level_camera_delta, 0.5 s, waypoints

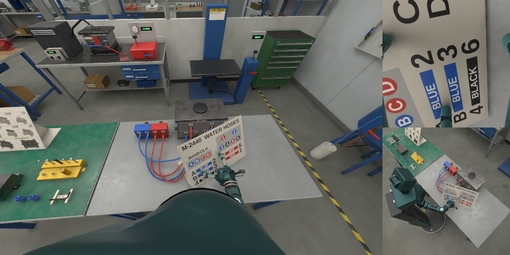R 137 713 278, -26 72 64, -31 57 -76, 148, tips 0 -83 153, 73 42 153, -73 42 153. Base. Camera 800, 0 78 63, 100 0 0

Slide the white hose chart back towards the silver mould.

R508500490500498500500t500499499i500500500m500500500
